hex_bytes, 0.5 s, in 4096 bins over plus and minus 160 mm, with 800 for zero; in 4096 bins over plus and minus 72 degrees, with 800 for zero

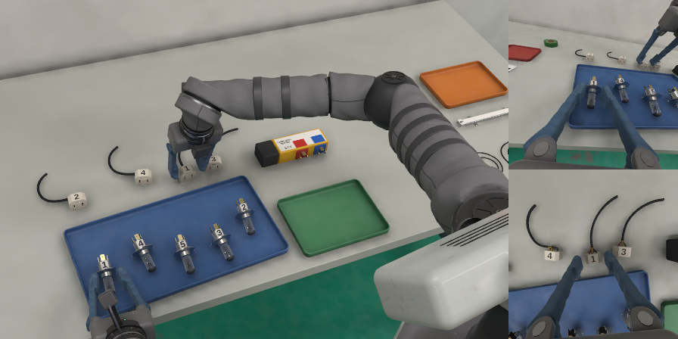R -56 1012 927, -11 96 25, 91 0 42, 46. L -179 1010 634, -33 31 89, 94 0 34, 31. Camera 1056, 6 74 67, 100 -8 0

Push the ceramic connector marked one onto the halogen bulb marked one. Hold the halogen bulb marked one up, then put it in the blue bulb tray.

7FC7FE8A080C7FA805F2D78D7FF878800800800FF5
